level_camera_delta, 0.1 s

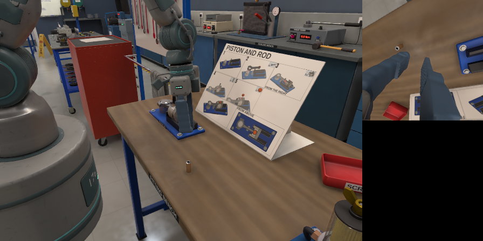R 10 319 615, 9 99 -14, 18 12 98, 28. Camera 417, -1 44 90, 100 3 0

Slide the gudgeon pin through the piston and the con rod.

R500506463506482507500
